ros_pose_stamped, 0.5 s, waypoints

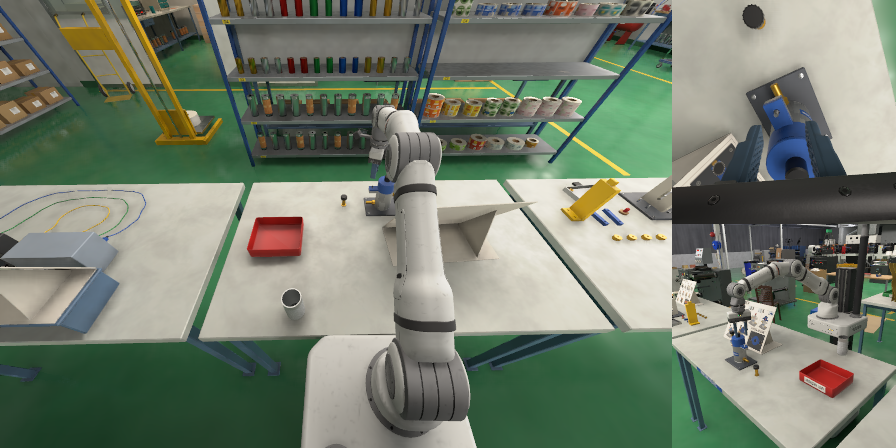R 773 -10 1053, 0 1 -100, 95 -31 0, 39. Base. Head 0 49. Camera 2 150 1604, 66 0 -75, 0 -100 0
pose: {position: {x: 0.7727, y: -0.0096, z: 1.0525}, orientation: {x: -0.810, y: -0.586, z: -0.003, w: 0.003}}
gripper: {position: 0.0390}
base: {forward: 0.0000, left: 0.0000, turn_left: 0.000}
head: {pan: -0.002, tilt: 0.848}

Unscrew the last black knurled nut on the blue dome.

pose: {position: {x: 0.7672, y: -0.1018, z: 1.0715}, orientation: {x: -0.986, y: -0.167, z: -0.002, w: 0.002}}
base: {forward: -0.0001, left: 0.0000, turn_left: -0.001}
